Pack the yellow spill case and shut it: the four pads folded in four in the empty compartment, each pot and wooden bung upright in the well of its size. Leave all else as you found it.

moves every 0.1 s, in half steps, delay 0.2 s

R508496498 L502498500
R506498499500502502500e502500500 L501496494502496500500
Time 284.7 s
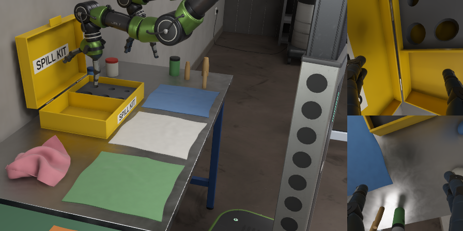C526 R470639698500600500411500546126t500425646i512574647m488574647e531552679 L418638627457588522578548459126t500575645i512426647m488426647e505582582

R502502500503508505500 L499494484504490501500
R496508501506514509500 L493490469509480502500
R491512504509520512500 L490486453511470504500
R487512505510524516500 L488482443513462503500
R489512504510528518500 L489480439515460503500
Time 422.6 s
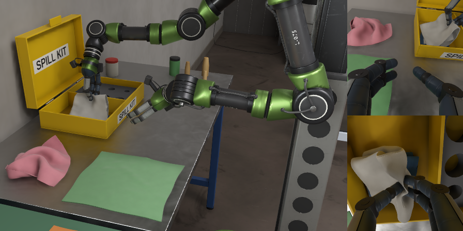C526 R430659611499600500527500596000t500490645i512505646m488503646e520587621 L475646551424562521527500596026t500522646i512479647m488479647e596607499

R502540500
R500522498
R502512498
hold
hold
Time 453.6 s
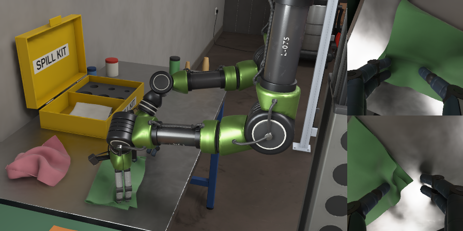C526 R482673538500600500572500569054t500463645i512535647m488535647e580600555 L471672488500600500475500597046t500532645i512468647m488469647e557600448

R482448473500476500500 L486414470503504516500
R469458459500468500500 L474420454504504520500
R461466449500466500500 L465428442504504520500
R459478441500464500500 L461436439505504523500
R458488437500462500500 L463442442506506527500
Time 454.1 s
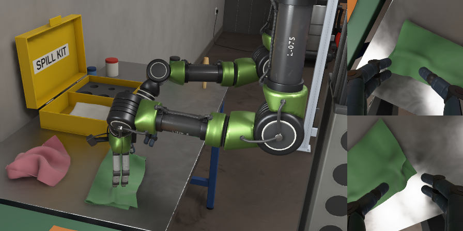C526 R478663533499600500559500581055t500463645i512535647m488535647e575600554 L467656482490599503478495597046t500532645i512469647m488469647e561600447

R458496437500458500500 L466450446507506533500
R460502437500456500500 L467454450508508537500
R465504442500460500500 L469462457507506535500
R471508451500468500500 L473470467507506531500
R482508465498478500500 L481482477503504522500
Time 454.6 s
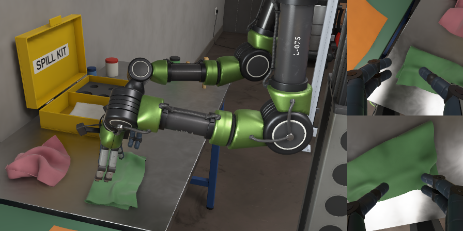C526 R469663520500600501533500594055t500463645i512535647m488535647e560597551 L458645471468594510485485598046t500532645i512469647m488469647e565600449

L491490488
hold
R502498500
hold
hold
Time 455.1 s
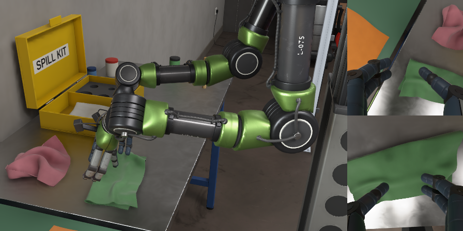C526 R467664515500600500524500597055t500463645i512535647m488535647e555596549 L455643468459591511488482598046t500532645i512469647m488469647e566600449

R501502496500498500500
R502508491
R503514483500494500500
R502518481500492500500
R502522479500490500500
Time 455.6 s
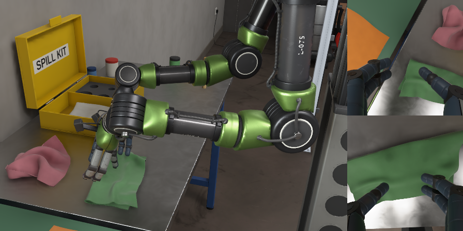C526 R467665514500600500522500598055t500463645i512535647m488535647e555596549 L455643468459591511488482598046t500532645i512469647m488469647e566600449

R503526483500490500500
R501528487500492500500
R503532493500494500500
R502532498
R502532500
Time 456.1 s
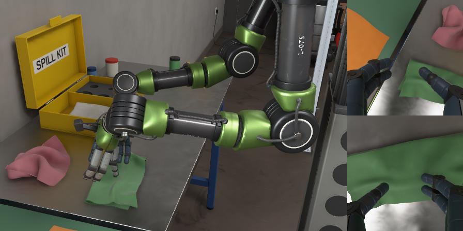C526 R467671511500600500517500599055t500463645i512535647m488535647e551594547 L455643468459591511488482598046t500532645i512469647m488469647e566600449

R502528500
R502522502
hold
R502506502
hold
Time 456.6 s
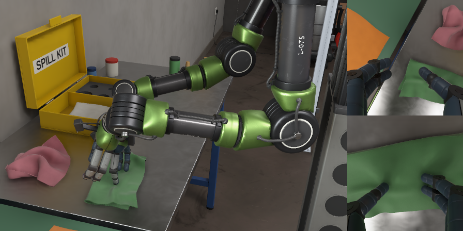C526 R466676511500600500516500599055t500463645i512535647m488535647e550594547 L455643468459591511488482598046t500532645i512469647m488469647e566600449

hold
Ri500501500
hold
Rt500505500i500495500m500495500
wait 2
Rt500505500i500495500m500495500
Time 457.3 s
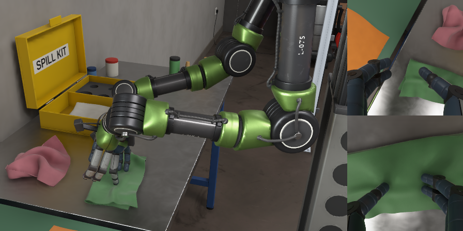C526 R466676511500600500516500599050t500466645i512533646m488533646e549593547 L455643468459591511488482598046t500532645i512469647m488469647e566600449

Rt500505500i500495500m500495500
Rt500505500m500495500
Rt500505500i500495500m500495500
Rt500505500m500495500
Rt500505500i500496500m500495500
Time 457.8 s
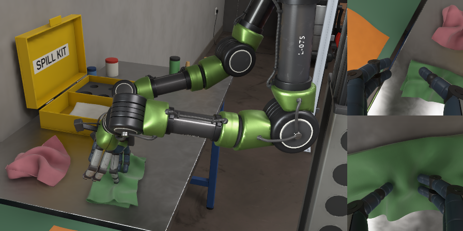C526 R466676511500600500516500599039t500472645i512528646m488528646e549593547 L455643468459591511488482598046t500532645i512469647m488469647e566600449

Rt500505500i500496500m500496500
Rt500505500i500496500m500496500
Rt500505500i500496500m500496500
Rt500505500i500496500m500496500
Rt500504500i500496500m500496500
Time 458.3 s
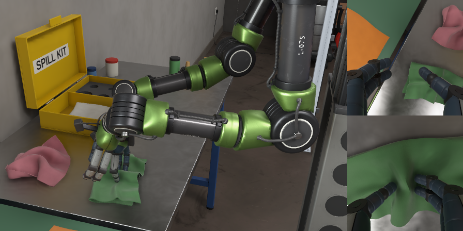C526 R466676511500600500516500599027t500478645i512523646m488522646e549593547 L455643468459591511488482598046t500532645i512469647m488469647e566600449

Rt500504500i500496500m500496500
Rt500504500
Rt500504501i500496501m500496501
Rt500504501
Rt500504500i500496500m500496500
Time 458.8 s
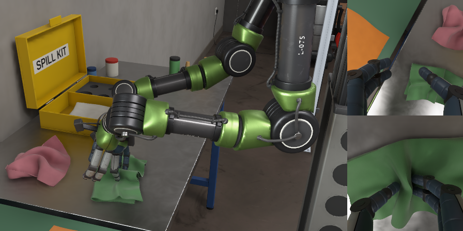C526 R466676511500600500516500599015t500485646i512518646m488517646e549593547 L455643468459591511488482598046t500532645i512469647m488469647e566600449

Rt500506500i500495500m500495500
Rt500506500i500495500m500495500
Ri500495500m500495500
Ri500495500m500495500
Rt500501499i500494500m500494500
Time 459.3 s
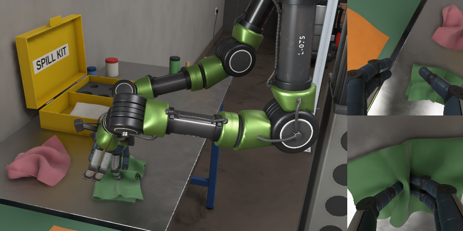C526 R466676510500600500516500599006t500490647i512514647m488512647e549593547 L455643468459591511488482598046t500532645i512469647m488469647e566600449

Ri500494499m500494499
Ri500498499m500493499
Rm500493499
Rt500508497i500494498m500495498
Rt500517492i500487495m500488494
Rt500525486i500480491m500482490
Rt500526485i500479490m500480490
R504504501
hold
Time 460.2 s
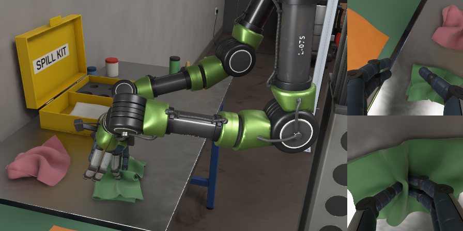C526 R466676511500600500516500599002t500490645i512510646m488508646e549593547 L455643468459591511488482598046t500532645i512469647m488469647e566600449

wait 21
R504490501
R504472501
R504448501
R502428502i500481491
R502416502
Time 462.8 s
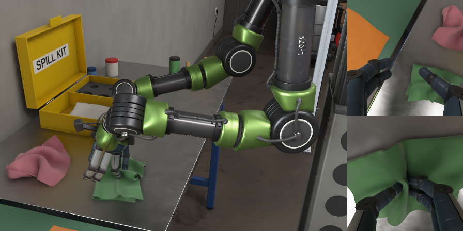C526 R466673511500600500516500599002t500490645i512509646m488508646e551594547 L455643468459591511488482598046t500532645i512469647m488469647e566600449

R502412502
R500412502500502500500
R497412505500504500500
R489412508500506500500
R482414512500506500500
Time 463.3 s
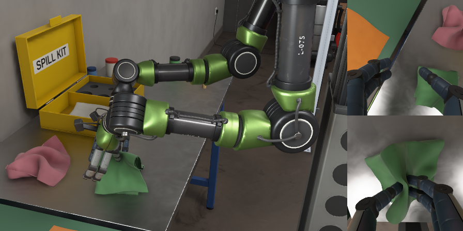C526 R467656511499600500516500599002t500490645i512509646m488508646e554595548 L455643468459591511488482598046t500532645i512469647m488469647e566600449

R477416515500508500500
R473418520500508500500
R472418522500508500500
R470418525500506500500
R469422527500506500500
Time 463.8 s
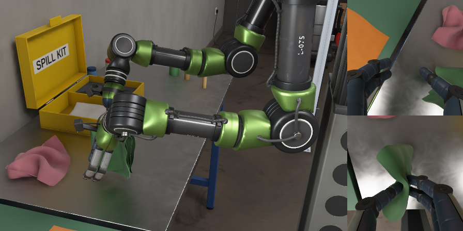C526 R461637514499600500522501598002t500490645i512509646m488508646e550594548 L455643468459591511488482598046t500532645i512469647m488469647e566600449

R468424531500506500500
R465428536500506500500
R465430536500506500500
R468442533
R475456528502504500500
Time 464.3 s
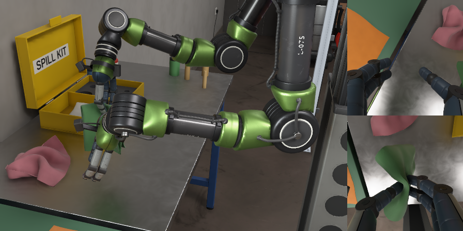C526 R455623520499600500526501597002t500490645i512509646m488508646e542590549 L455643468459591511488482598046t500532645i512469647m488469647e566600449

R485474517
R494486511
hold
hold
R502498500
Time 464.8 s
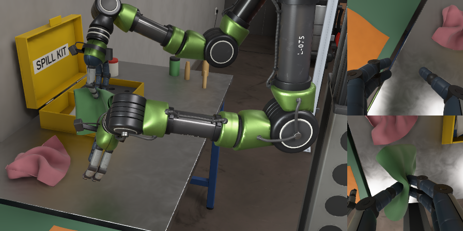C526 R450616524500600500528500596002t500490645i512509646m488508646e537588550 L455643468459591511488482598046t500532645i512469647m488469647e567600449

hold
hold
hold
hold
hold
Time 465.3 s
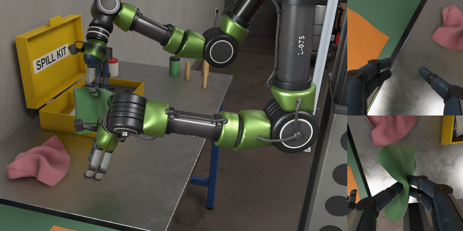C526 R450616524500600500528500596002t500490645i512509646m488508646e537588550 L455643468459591511488482598046t500532645i512469647m488469647e567600449

hold
hold
hold
hold
hold
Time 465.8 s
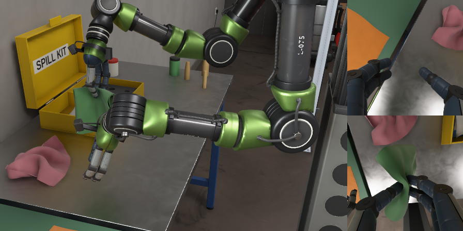C526 R450616524500600500528500596002t500490645i512509646m488508646e537588550 L455643468459591511488482598046t500532645i512469647m488469647e567600449

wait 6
B506495500
B517485499
B528474499
B535467499
B538464499
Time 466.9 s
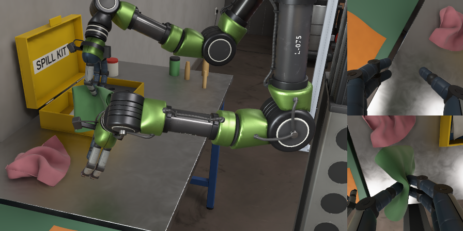C526 R447615530499600501528499596002t500490645i512509646m488508646e532588557 L452642474459590512488482598046t500532645i512469647m488469647e562600457

B536466498
B529472499
B519483499
hold
hold
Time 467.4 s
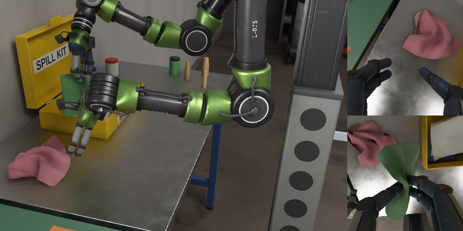C526 R433617554500600500528500596002t500490645i512509646m488508646e521588577 L438643498460591511488483598046t500532645i512469647m488469647e550600477

hold
hold
hold
hold
L499498506500500500500
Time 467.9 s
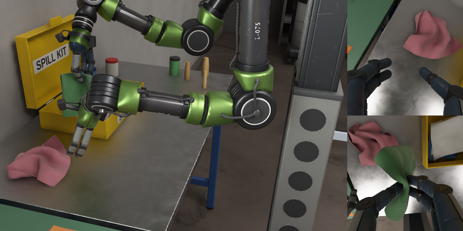C526 R434616551499600501528499596002t500490645i512509646m488508646e521588577 L439643495459591512488482598046t500532645i512469647m488469647e549600476

hold
hold
L505498497
hold
hold
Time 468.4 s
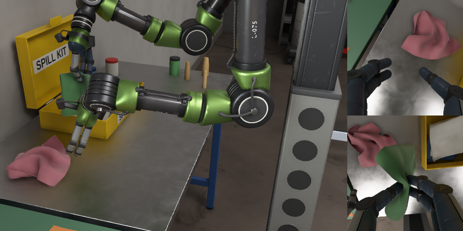C526 R434616552499600500528500596002t500490645i512509646m488508646e521588577 L439643496459591512488482598046t500532645i512469647m488469647e550600477

hold
hold
R504500501 L504502501
R504512499e500514500 L504512499e498514500
R504530499e498532500 L504530499e498532500
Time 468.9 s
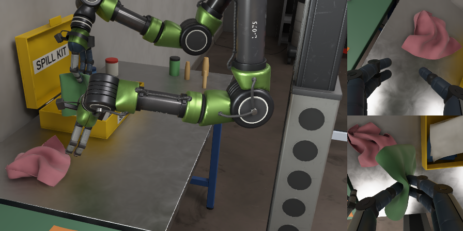C526 R434616552500600500528500596002t500490645i512509646m488508646e521588577 L438643496460591512488482598046t500532645i512469647m488469647e550600477

R502548500e498546500 L502548500e498548500
R502556502e500554500 L500556502e498554500
R502554502e498554500 L500554502e498554500
R502542502e498548500 L502542502e498550500
hold
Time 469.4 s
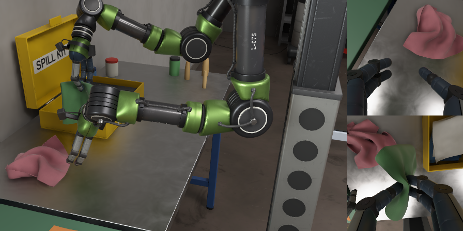C526 R434626552500600500528500596002t500490645i512509646m488508646e521596577 L438652496460591512488482598046t500532645i512469647m488469647e550608477

R502508500
hold
hold
hold
hold
hold
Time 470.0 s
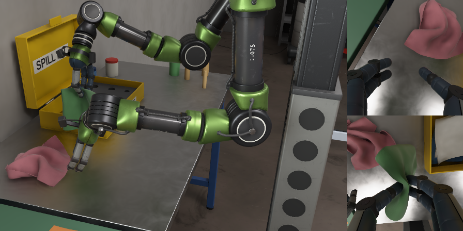C526 R434629552500600500528500596002t500490645i512509646m488508646e521600577 L439655496460591512488482598046t500532645i512469647m488469647e550612477

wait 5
R495498507
R487498515
R473500528
R463500536
R456502542
R454502542
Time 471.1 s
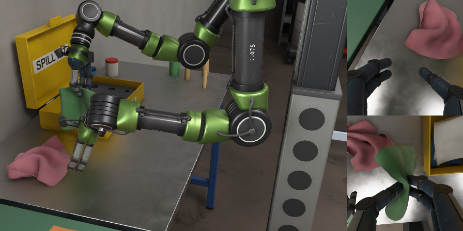C526 R431629555500600500528500596002t500490645i512509646m488508646e518598578 L439655496459591512488482598046t500532645i512469647m488469647e550612477

R456504542500498502500
R456506542
R456508542501498504500
R456512542501500504500
R458516543501500506500
